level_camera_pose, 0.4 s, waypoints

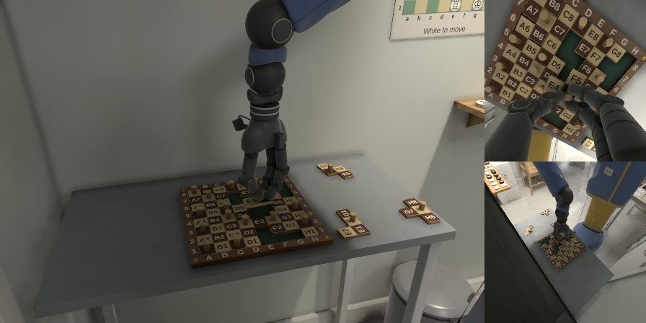R 35 441 723, -2 100 0, 73 1 69, 2, tips 0 -12 177, 15 14 178, -15 10 178. Camera 514, -1 45 89, 100 2 0
R509610431498600500573501569002t500500500i500500500m500500500

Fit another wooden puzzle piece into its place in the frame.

R512616432499600500573501569000t500502499i500498499m500499500
